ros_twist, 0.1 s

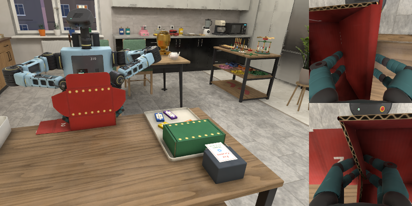R 446 -103 815, -1 -1 -100, 0 100 -1, 0, tips 18 -2 129, 19 13 129, -19 7 127, -19 -7 127. L 453 96 834, 0 -21 -98, -2 98 -21, 65, tips 19 34 117, 19 -48 131, -19 -45 129, -19 34 117. Base. Camera 1531 31 1371, -88 27 -40, 28 96 2

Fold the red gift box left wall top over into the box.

right_twist: {linear: {x: 0.000, y: 0.000, z: 0.000}, angular: {x: 0.00, y: 0.00, z: 0.00}}
right_gripper: {position: 0.000}
right_thumb: {thumb_x: 0.000, thumb_y: 0.000, thumb_z: 0.000}
right_index: {index_x: 0.000, index_y: 0.000, index_z: 0.000}
right_middle: {middle_x: 0.000, middle_y: 0.000, middle_z: 0.000}
right_ring: {ring_x: 0.000, ring_y: 0.000, ring_z: 0.000}
left_twist: {linear: {x: 0.000, y: 0.006, z: -0.043}, angular: {x: 0.43, y: 0.00, z: -0.01}}
left_gripper: {position: 0.060}
left_thumb: {thumb_x: 0.000, thumb_y: -0.014, thumb_z: -0.008}
left_index: {index_x: 0.000, index_y: 0.000, index_z: 0.000}
left_middle: {middle_x: 0.000, middle_y: 0.000, middle_z: 0.000}
left_ring: {ring_x: 0.000, ring_y: -0.010, ring_z: -0.008}
cmd_vel: {linear: {x: 0.000, y: 0.000}, angular: {z: 0.00}}
